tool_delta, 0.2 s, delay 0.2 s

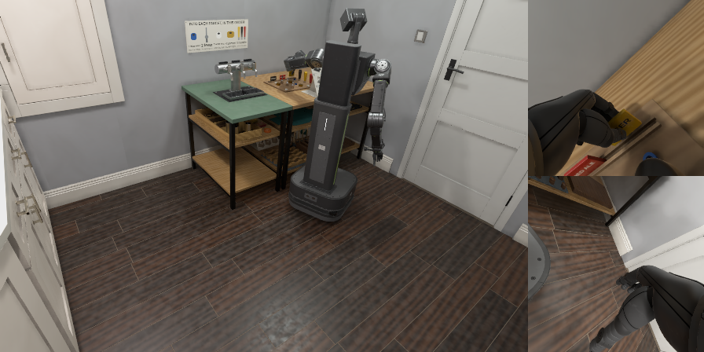R 866 1094 1921, 11 98 -16, 44 10 89, 81, tips 13 -10 103, 18 89 104, 3 90 105, -11 90 102, -24 88 86. L 278 697 2742, -4 100 6, 59 7 -81, 1, tips 12 -33 105, 20 -46 105, 5 -46 105, -8 -35 48, -18 -35 43. Base. Camera 1515, 3 55 84, 100 -5 0

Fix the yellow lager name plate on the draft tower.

R500500500t500500500i500500500m500500500r500500500l500500500 L500499492500500500499t503480491i498509496m500511494r499499499l500500500 B500500500
